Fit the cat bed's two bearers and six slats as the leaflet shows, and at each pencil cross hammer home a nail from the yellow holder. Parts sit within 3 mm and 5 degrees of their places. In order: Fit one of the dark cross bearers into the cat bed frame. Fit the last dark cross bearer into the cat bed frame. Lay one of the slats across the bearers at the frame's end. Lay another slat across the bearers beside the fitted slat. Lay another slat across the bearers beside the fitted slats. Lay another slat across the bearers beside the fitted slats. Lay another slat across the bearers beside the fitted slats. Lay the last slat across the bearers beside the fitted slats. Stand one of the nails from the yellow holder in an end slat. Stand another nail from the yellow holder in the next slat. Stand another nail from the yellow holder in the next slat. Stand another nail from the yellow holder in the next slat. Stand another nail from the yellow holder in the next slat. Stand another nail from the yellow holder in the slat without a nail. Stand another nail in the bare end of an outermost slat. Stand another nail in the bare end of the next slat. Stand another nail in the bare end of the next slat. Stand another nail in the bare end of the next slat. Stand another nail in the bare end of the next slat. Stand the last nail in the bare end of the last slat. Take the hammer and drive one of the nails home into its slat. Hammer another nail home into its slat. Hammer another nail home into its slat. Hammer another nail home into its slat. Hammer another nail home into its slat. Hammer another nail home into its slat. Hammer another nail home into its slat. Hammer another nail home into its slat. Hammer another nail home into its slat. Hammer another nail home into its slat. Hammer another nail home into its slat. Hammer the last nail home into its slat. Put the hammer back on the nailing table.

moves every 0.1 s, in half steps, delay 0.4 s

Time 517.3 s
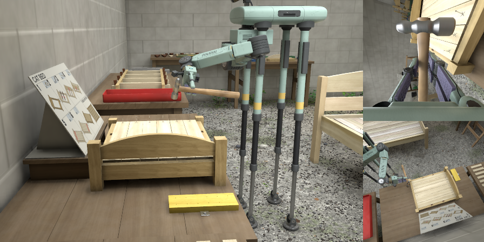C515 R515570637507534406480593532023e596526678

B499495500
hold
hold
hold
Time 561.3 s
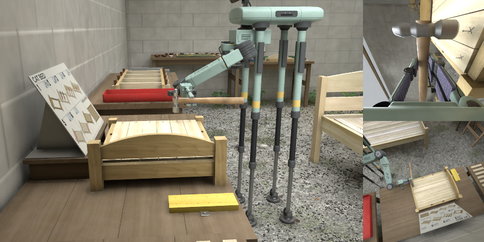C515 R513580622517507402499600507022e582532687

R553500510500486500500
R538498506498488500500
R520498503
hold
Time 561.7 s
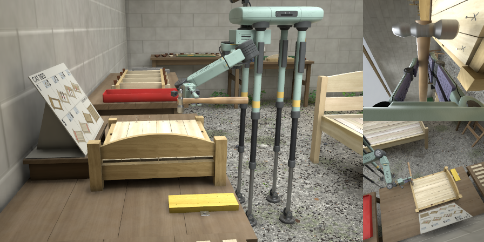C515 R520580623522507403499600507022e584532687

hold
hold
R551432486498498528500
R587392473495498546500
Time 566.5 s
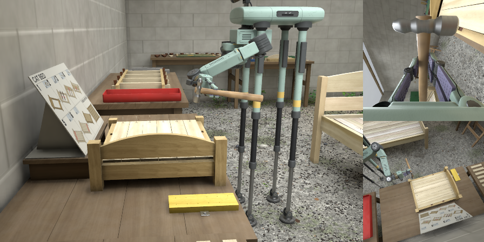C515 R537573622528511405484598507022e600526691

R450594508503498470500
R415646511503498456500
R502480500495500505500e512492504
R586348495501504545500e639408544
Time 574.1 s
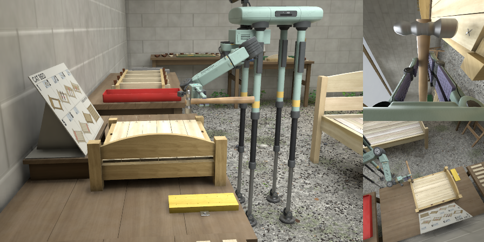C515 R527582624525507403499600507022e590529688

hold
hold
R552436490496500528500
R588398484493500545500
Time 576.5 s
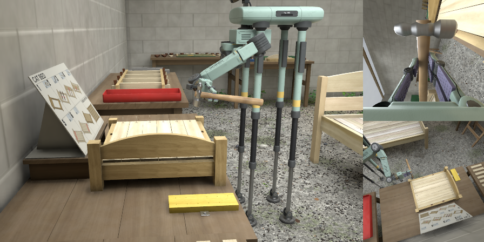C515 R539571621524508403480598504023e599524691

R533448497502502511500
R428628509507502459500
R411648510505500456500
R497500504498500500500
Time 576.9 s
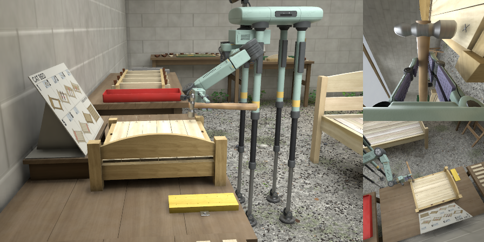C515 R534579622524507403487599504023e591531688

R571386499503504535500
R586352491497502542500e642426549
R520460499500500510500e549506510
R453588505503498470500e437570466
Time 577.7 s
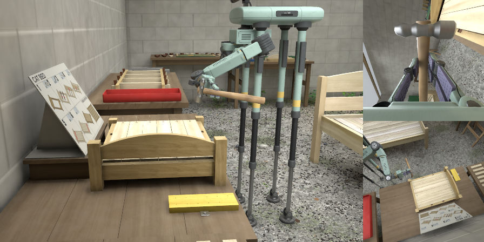C515 R537575622523510403483598506023e605525693

R541432496499502516500
R442602507506500464500e408562469
R414646509507500455500
R506480501497500506500
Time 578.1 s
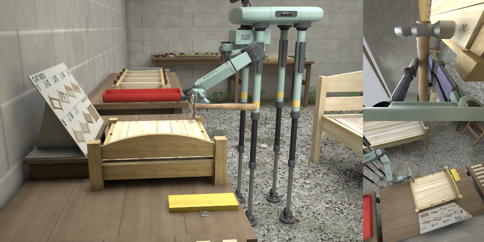C515 R533581622524507403488599504023e592535687

R590350496501504547500
R543428497499502518500
R438614506504498464500
R414648509501498456500
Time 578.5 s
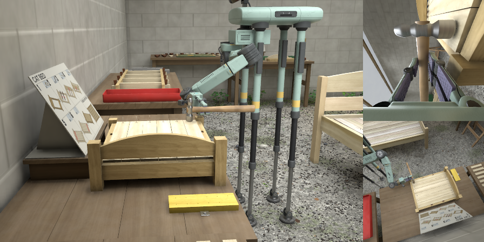C515 R528589622526505403498600504023e588537686

R508476501495500507500e517492505
R590350496501504545500e640412549
R543424497499502518500
R438610506504500464500
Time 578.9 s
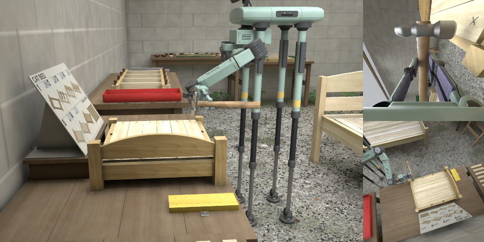C515 R529589622525508403498600507023e595531689

R416646509501498456500
R508480501495500507500
R590344496497502546500e636410550
R545386499497500520500
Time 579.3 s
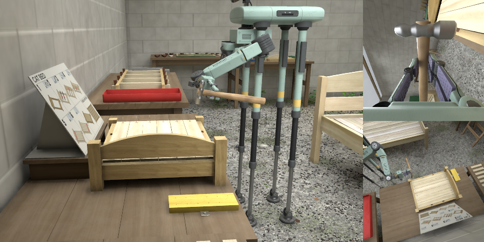C515 R536577622523511403486599507023e604526692

R443524513505500470500
R410590516506502460500e384532467
R460560508501500482500e436524484
R499520504e485510496
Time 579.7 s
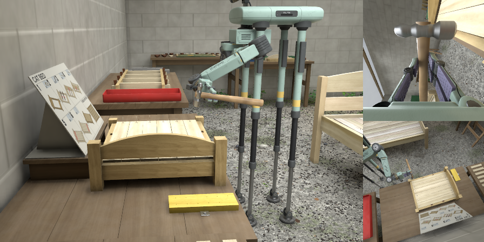C515 R539570621523508403479598503023e601527691

Re496500499
hold
R498500500
hold
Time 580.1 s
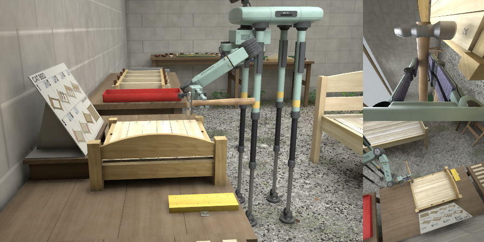C515 R528583624525507403499600507023e589529688

hold
R550432492496502528500
R583392485493504545500
R528488490496504512500
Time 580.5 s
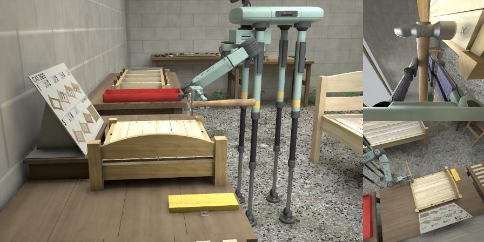C515 R528584624524507403499600507023e588529688

R428644505503500458500
R411654510503500456500
R497496504498500502500e502500500
R577378498504504537500e621422540
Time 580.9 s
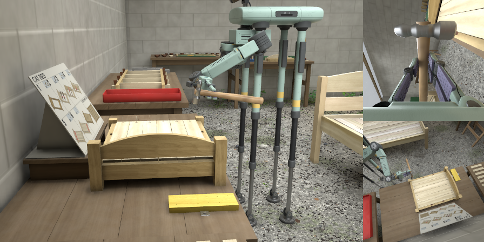C515 R538570622521509403480598505023e601522692

R586354491500502540500e644430549
R516466499501502508500e547506510
R446594506503500470500e431570465
R405668509506500448500e362602450
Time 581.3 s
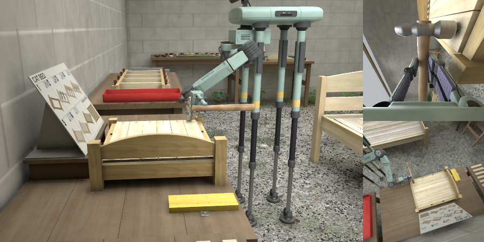C515 R531584622523506403492600504023e588533687

R452580507502500474500e428546478
R545416499498502528500e573450524
R590354496501504545500e640404551
R525458498499502506500e535474512
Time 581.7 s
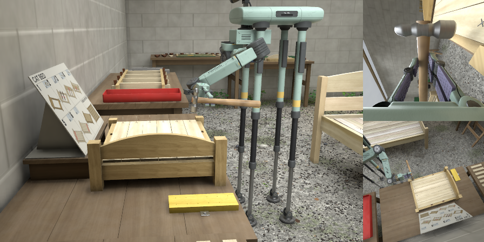C515 R531585622522507403494600506023e598531689

R423638510505500454500
R432610505503500468500
R539420498496500524500
R585362497502504539500
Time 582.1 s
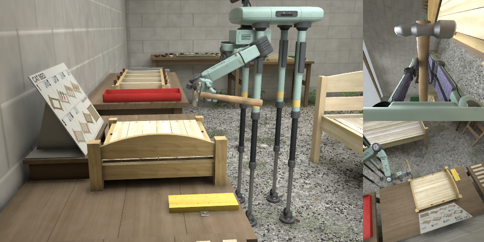C515 R538572622521508403480598504023e603528691

R504498503501502496500
R412656506504498452500
R451576504500498478500
R561380496494500538500e600438536
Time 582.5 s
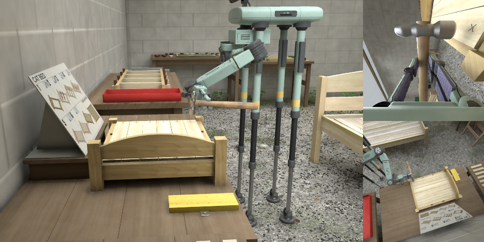C515 R535577622521508403485599505023e596532688

R579352498
R493462509499500492500
R424572516500500462500e394526469
R442578511498500471500e411532474
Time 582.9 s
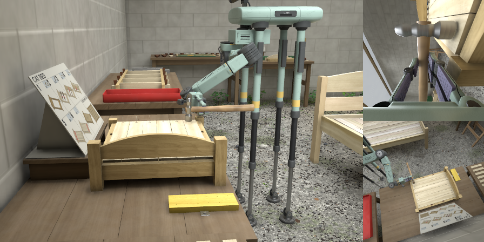C515 R529586622523507403494600506023e588536686

R487534504e469516491
R504508501e494500499
Re500498500
R498500502
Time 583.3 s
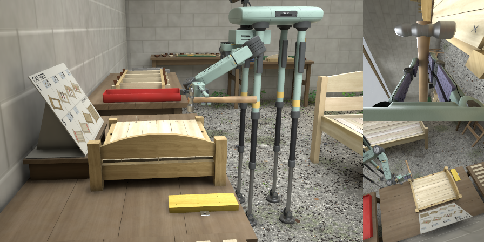C515 R528581623522507403498600506023e594528689

hold
R502498500500500500500
hold
R500498500
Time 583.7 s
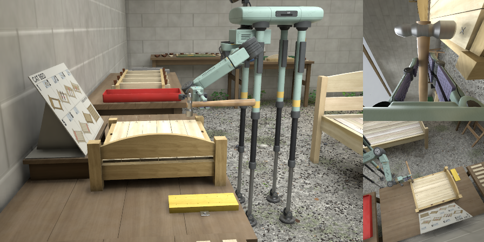C515 R527584624522507403499600507023e589530688

R500492502
R500482502
R500466500
R500452500
R502450500
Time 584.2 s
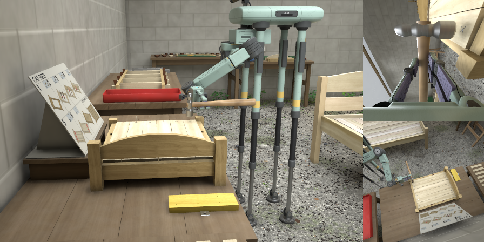C515 R528584624522507403499600507023e590530688

R500456500
R500474500
hold
R500496500
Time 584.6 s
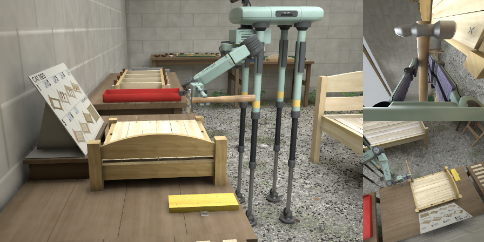C515 R528578624522507403499600507023e591526689

hold
hold
B500501500
B500504500
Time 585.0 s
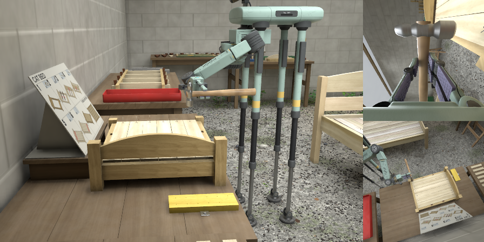C515 R528572624522507403499600507023e592522690

B500508500
B500512500
B500516500
B500521500
B500525500
B500528500
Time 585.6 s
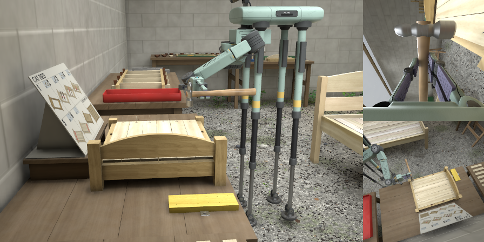C515 R528572622522507403499600507023e592522689

B500532500
B500534500
B500538500
B500540500
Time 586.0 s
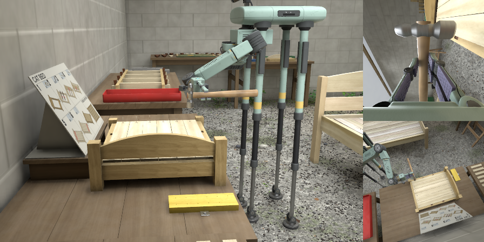C515 R528572614522507403499600507023e592522681

B500542500
B500543501
B500546501
B500547500
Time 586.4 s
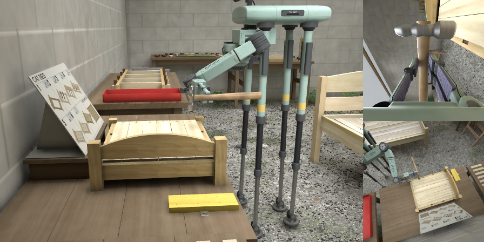C515 R529572600522507403499600507023e593522667

B500546500
B500547500
B500546500
B500546500
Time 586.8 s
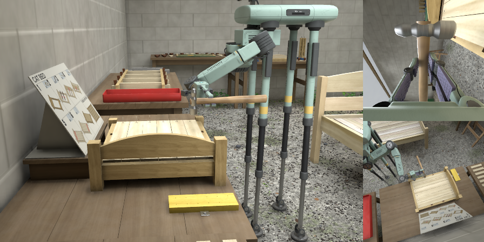C515 R531572582522507403499600507023e595522649

B500546500
B500543500
B500542500
B500539500
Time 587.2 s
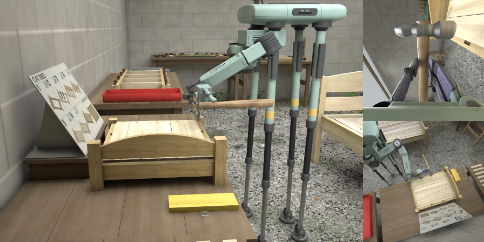C515 R532572563522507403499600507023e596522630

B500537500
B500534500
B500530501
B500528500
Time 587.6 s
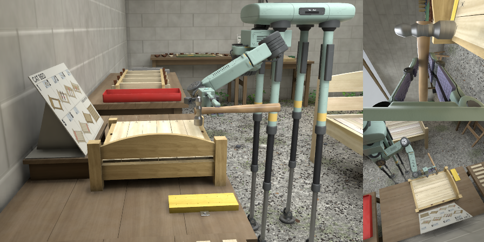C515 R534572545522507403499600507023e598522612

B500524500
B500520500
B500515500
B500511500
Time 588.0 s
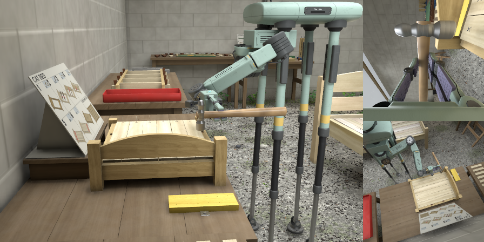C515 R535572531522507403499600507023e599522598

B500508500
hold
hold
hold
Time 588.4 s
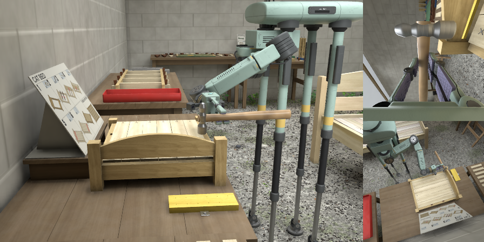C515 R535572522522507403499600507023e599522589

hold
hold
hold
hold
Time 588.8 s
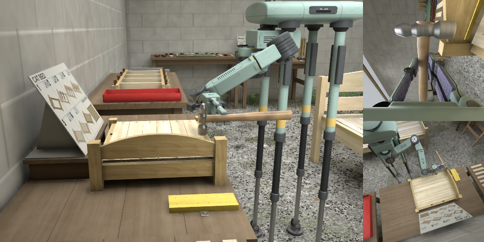C515 R535572520522507403499600507023e599522587

R496504512
R490510525502500502500
R483510532513498510500
R479502529525496518500
R472496534536494526500
